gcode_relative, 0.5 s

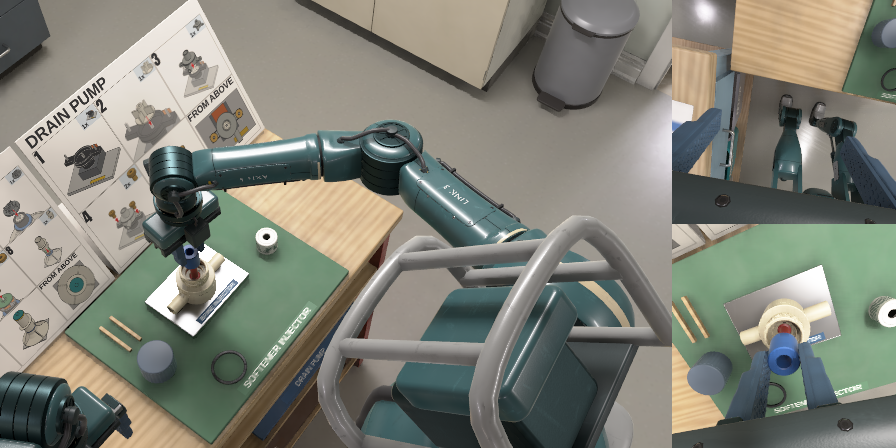R 567 -121 150, 0 0 -100, -11 -99 0, 27. L 383 228 322, -1 0 -100, 0 -100 0, 110. Base. Camera 59 265 1208, 28 -46 -84, -80 -59 5

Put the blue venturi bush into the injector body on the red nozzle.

T1 G91 G1 X0.1 Y-0.2 Z-28.6 A0.0 B0.0 C-0.5 S22.4
